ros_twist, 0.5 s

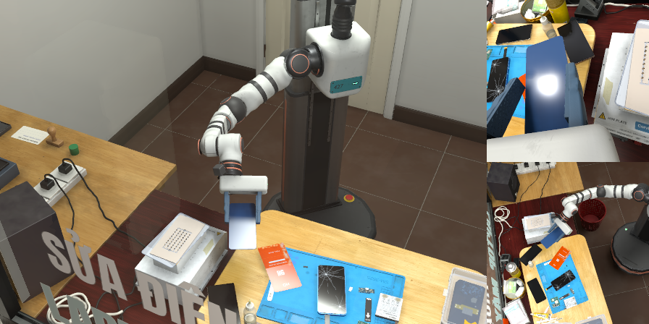R 560 -543 958, 81 -28 -52, -32 -95 1, 71. Camera 1647 -822 2098, -73 22 -64, 30 95 -2

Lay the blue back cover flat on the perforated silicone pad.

twist: {linear: {x: -0.091, y: -0.213, z: -0.013}, angular: {x: -0.01, y: -0.04, z: -0.65}}
gripper: {position: 0.065}
